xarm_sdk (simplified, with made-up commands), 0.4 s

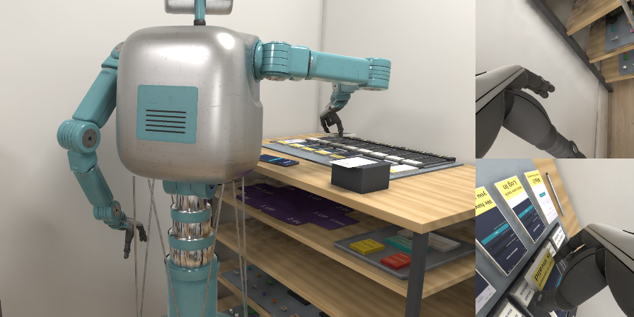R 583 -345 911, 27 -27 -92, 60 79 -5, 34, tips 15 13 124, 15 79 126, 6 45 62. L 100 271 532, 14 0 -99, -99 0 -14, 96, tips 15 12 123, 21 -106 124, 4 -106 125. Base. Camera -1183 -568 1200, 92 32 -22, 33 -94 1
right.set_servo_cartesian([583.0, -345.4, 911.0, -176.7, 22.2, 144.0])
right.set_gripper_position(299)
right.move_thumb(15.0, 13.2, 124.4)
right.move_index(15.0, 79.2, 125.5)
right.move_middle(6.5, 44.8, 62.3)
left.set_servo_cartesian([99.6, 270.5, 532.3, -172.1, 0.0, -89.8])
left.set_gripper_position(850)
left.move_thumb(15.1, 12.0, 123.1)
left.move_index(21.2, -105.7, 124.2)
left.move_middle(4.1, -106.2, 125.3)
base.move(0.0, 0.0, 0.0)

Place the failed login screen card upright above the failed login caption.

right.set_servo_cartesian([672.5, -304.1, 908.6, -175.5, 21.4, 144.4])
right.set_gripper_position(164)
right.move_thumb(15.9, 25.0, 123.3)
right.move_index(16.0, 68.2, 124.4)
right.move_middle(6.5, 44.8, 62.2)
left.set_servo_cartesian([99.6, 270.4, 532.2, -172.1, 0.0, -89.8])
left.move_middle(4.1, -106.1, 125.3)
base.move(-0.2, 0.0, 0.0)
